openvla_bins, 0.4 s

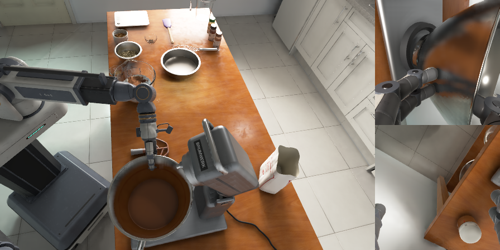R -287 415 569, -8 55 83, 69 -57 44, 126, tips 0 -75 146, 12 74 147, -12 74 147. L -123 137 776, 8 99 8, 12 8 -99, 6, tips 0 14 144, 12 -7 146, -12 -9 147. Camera 906, 8 -55 -83

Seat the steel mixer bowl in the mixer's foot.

128 128 128 128 128 128 255 128 128 128 128 128 128 128 128 128 132 135 124 128 128 128 0 128 128 128 128 128 128 128 128 128
